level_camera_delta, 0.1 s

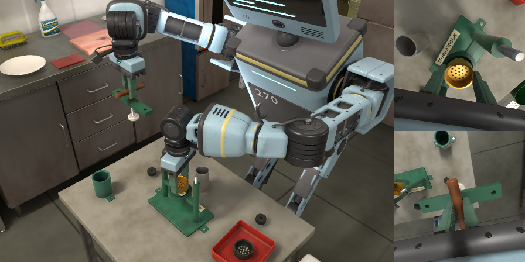R -195 562 943, 0 100 1, -68 -1 73, 16. L -46 743 748, 0 100 -1, -45 0 -89, 50. Base. Camera 857, 0 60 80, 100 0 0

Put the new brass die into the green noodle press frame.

R500499500500500500485 L500501500500500500490 B500500500
